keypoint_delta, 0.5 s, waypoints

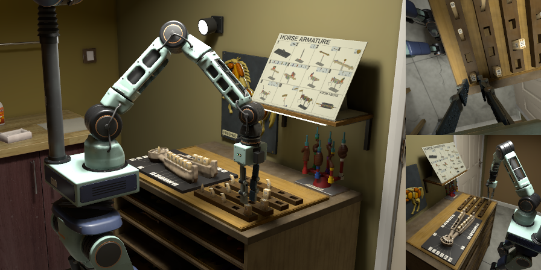R 155 673 1638, 0 100 0, 78 0 62, 28. Base. Camera 767, 0 27 96, 100 -1 0

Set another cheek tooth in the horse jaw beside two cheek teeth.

R499534500502500503503499501 B500500500
